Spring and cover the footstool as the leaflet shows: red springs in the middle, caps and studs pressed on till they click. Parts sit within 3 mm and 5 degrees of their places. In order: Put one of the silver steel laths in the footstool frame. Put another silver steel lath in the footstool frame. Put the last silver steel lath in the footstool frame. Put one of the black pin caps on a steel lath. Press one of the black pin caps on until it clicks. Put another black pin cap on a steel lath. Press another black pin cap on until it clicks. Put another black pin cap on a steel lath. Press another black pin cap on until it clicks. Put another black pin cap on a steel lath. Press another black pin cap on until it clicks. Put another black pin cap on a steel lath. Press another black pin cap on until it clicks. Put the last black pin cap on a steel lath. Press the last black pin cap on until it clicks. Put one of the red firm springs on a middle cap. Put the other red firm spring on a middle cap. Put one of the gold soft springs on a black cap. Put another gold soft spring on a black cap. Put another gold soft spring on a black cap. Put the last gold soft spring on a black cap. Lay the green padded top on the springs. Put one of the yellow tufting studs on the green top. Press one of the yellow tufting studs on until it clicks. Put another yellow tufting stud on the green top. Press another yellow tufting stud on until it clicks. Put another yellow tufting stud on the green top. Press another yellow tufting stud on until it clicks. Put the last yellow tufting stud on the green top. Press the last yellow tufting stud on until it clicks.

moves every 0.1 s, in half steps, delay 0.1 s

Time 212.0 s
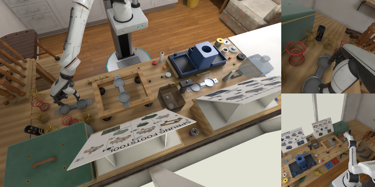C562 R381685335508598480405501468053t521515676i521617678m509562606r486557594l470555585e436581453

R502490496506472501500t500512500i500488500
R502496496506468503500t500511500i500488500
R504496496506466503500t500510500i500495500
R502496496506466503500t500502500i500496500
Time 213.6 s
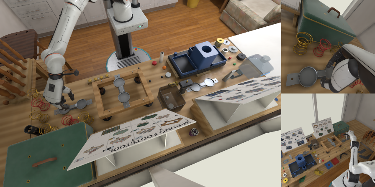C562 R383682331499600501472500404025t521534677i521598678m509562605r486557594l470555585e428586454

R504500498501466506500
R504500500499468506500
R504502500499466506500
R502502500499466506500
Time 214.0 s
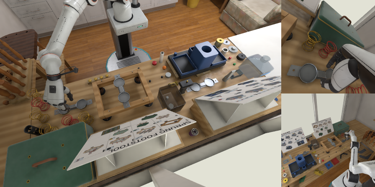C562 R383683330492600501497500400025t521534677i521598678m509562605r486557594l470555585e426589453

R502502500499466506500
R502502502497468506500
R502502504496470504500
R502502504498482502500
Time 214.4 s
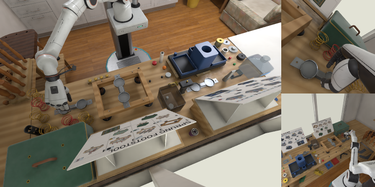C562 R383684329487599497520500402025t521534677i521598678m509562606r486557594l470555585e424593452

R502500502500494500500
hold
R500498504
hold
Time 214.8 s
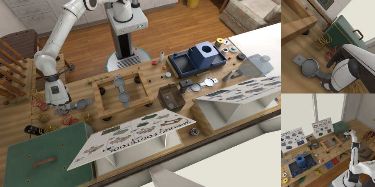C562 R384684329485599495531500405025t521534677i521598678m509562606r486557594l470555585e423595452

hold
hold
R500498504
hold
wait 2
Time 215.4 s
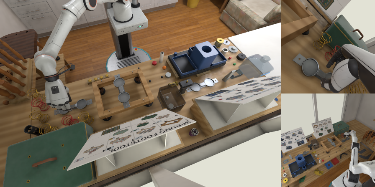C562 R383684330486599495531500405025t521534677i521598678m509562606r486557594l470555585e423595452

R503508506
R505520508
R505526508
R502520504
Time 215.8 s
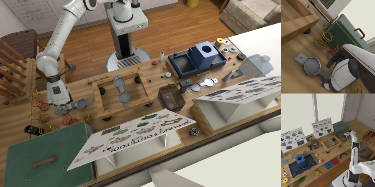C562 R384688330486599495531500405025t521534677i521598678m509562606r486557594l470555585e423595452

R500514504
R500510502
R500504502
hold
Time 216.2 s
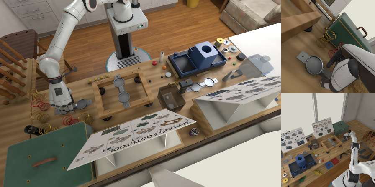C562 R384691331486599495531500405025t521534677i521598678m509562606r486557594l470555585e422596452

Ri500501500
hold
Rt500504500i500497500
Rt500506500i500495500
Ri500494500
Rt500505500i500494500
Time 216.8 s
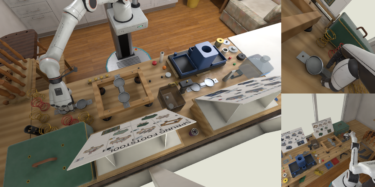C562 R384691330486599495531500405019t521538677i522595678m509562605r486557594l470555585e422597452

Rt500505500i500494500
Rt500505500i500494500
Rt500504500i501493500
Rt500505500i501493500
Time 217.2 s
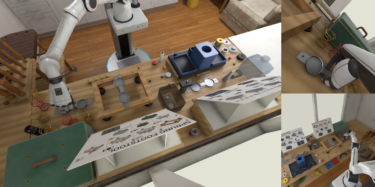C562 R384691330486599495531500405010t522544677i522589679m509562605r486557594l470555585e422596452

Rt500505500i500499499
Rt500508498i501490497m500500499r500500499l500500499
Rt502522492i504475491m500500496r500500496l500501497
Rt504535485i507461483m500499495l501500496
Rt505539483i508459481m500500495r500500496l501501496
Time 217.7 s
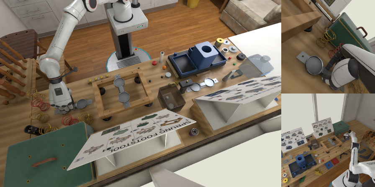C562 R384691330486599495531500405006t521547677i522586678m509562604r486557593l470556583e422597452

R502486504m500500495r500500496l501501496
R502472504500502500500t504539484m500500496r500500496
R504450500500516500500m500500496r500501496l500501497
R506434501500530500500m500500496r500501496l500501497
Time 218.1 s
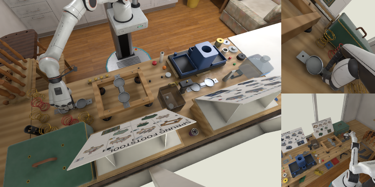C562 R384689331486599495530500405005t522548676i522586678m509562598r486557587l470557578e423595452

R514428501500536500500m500500496r500501496l500501497
R520430502500538502500m500500496r500501496l500501497
R528436503500538502500m500500496r500501497l500501497
R535440505500536502500
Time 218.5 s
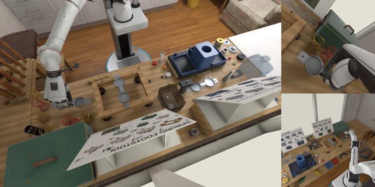C562 R386676331486599499505500400005t522547676i522586678m510562593r486558582l469558574e429582455

R543446506502538502500m500502498r499502498
R551454505502538502500
R557462507502538504500
R561470508502536504500
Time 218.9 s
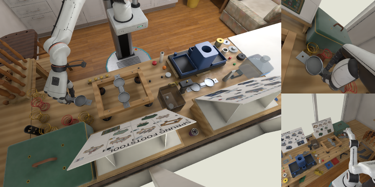C562 R395665332487599503476500403006t522548676i522586678m510564589r486560580l469559572e438572458

R563476508502536504500
R565482508502538502500
R565486508500538502500
R565492508502536504500
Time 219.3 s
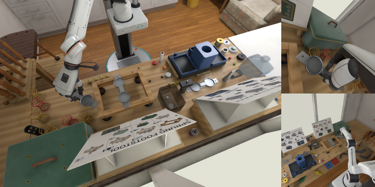C562 R408661334488599507450500414006t522548676i522586678m510564589r485560580l469559572e447569458

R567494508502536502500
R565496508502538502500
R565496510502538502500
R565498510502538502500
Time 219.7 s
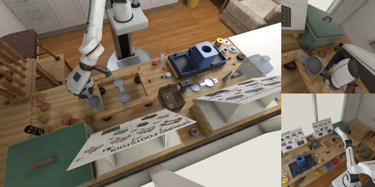C562 R422660336490599510427500431006t522548676i522586678m510564589r485560580l469559572e456570456

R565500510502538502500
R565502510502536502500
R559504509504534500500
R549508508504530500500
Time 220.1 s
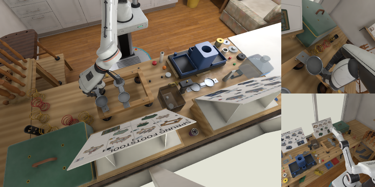C562 R436661337493599512411499455006t522548676i522586678m510564589r485560580l469559572e464577451

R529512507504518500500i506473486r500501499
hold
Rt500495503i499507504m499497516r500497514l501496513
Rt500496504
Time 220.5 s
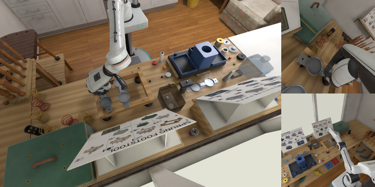C562 R443662338495599514405500468000t522559673i524573674m510564589r486561579l469559572e467585447

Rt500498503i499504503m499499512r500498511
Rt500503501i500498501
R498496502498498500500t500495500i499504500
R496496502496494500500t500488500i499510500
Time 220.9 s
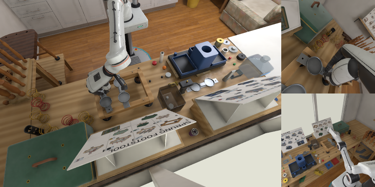C562 R443662338495599515405500468000t521556677i523578679m509561605r486557594l470555585e467586447

R492494505496492500500t500483500i498517500
R490492505496490500500t500483500i499517500
R490492505494488499500
R490494503494488499500
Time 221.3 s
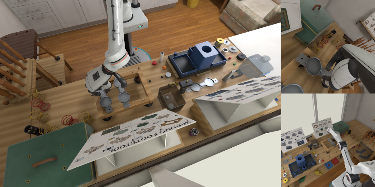C562 R441662338494599512407499462017t521540677i522594678m509562606r486557594l470555585e467580450

R492494503494490499500
R496496502
R498496504498498500500
hold
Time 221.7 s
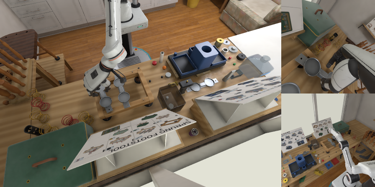C562 R440661338494600508410498456025t521534677i522599678m509562606r486557594l470555585e465574453

hold
hold
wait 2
R500506502
R500514502502500498500
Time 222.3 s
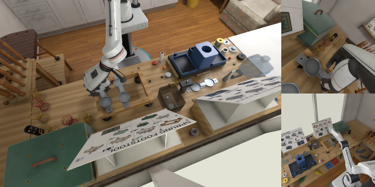C562 R440661338494600508410498456025t521534677i522599678m509562606r486557594l470555585e465574454

R500518504
R498514502
R500510502
R500506502
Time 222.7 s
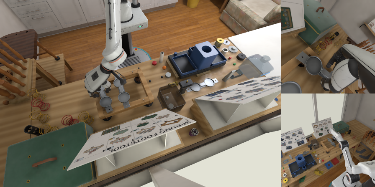C562 R440665339495600509410499456025t521534677i522599678m509562606r486557594l470555585e465575453

R500502502
R500500502
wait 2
Rt500505500i499497500
Rt500507500i499495500
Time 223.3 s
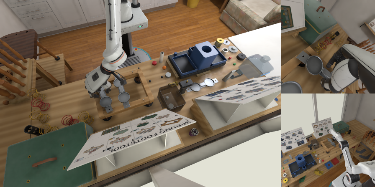C562 R440666339495600508410499456025t521534677i522599678m509562606r486557594l470555585e465575452

Ri500494500
Rt500505500i500494500
Rt500504500i500494500
Rt500504500i500494500
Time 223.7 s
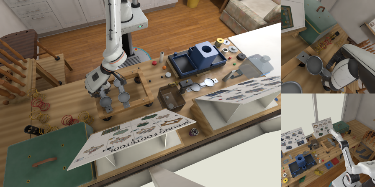C562 R440666339495600508410499456016t521541677i522594678m509561605r486557594l470555585e465575452

Rt500504500i501493500
Rt500504500i501496500
Rt500501500i500499499
Rt501514496i502483495m500500498r500500498l501501498
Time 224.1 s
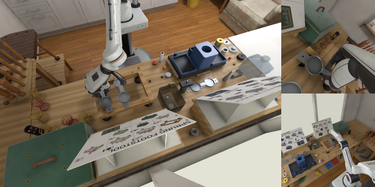C562 R440666339495600508410499456008t522545677i522588679m509561605r486557594l470555585e465575452

Rt503528489i505469488m500499495r500500496l501501496
Rt504539483i507459481r500500496
Ri507461482m500500495r500500496l501501496
R500492502i507460482m500500495r500500496l501501496
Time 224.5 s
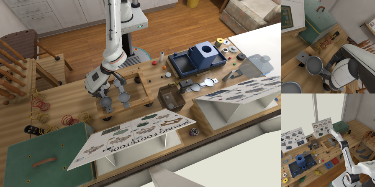C562 R440666339495600509410499456005t522547676i523586678m509561602r486557591l470556582e465575452

R500484502t504538484m500500496r500501496
R500476500504500504500i508460482m500500496r500501496l500501497
R500474498511500505500m500500496r500501496l500501497
R506484499508506501500m500500496r500501496l500501497
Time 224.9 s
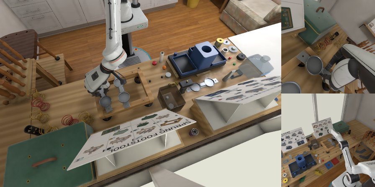C562 R440663339494599510410499456005t522547676i522585678m509561596r486558585l470557577e465576452

R510494501504514500500m500500496r500501496l500501497
R514500501500518500500
R514502499500516500500m500501497r499502498l500501498
R508500501500510500500
